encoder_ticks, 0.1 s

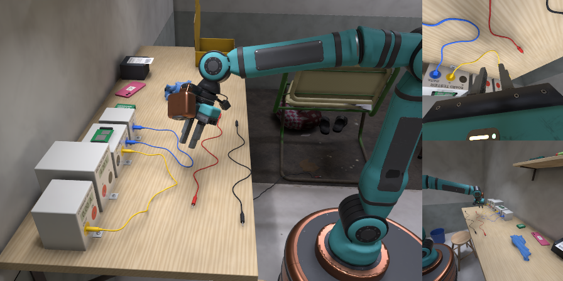R joints -10 -7 108 26 62 -62, 629 191 118, 23 44 -87, -89 46 0, 27. Camera 352 983 675, 21 -81 -55, -96 -26 1
1932,1972,3276,2349,2752,1344,27

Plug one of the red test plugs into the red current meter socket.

1869,1961,3297,2377,2795,1231,27
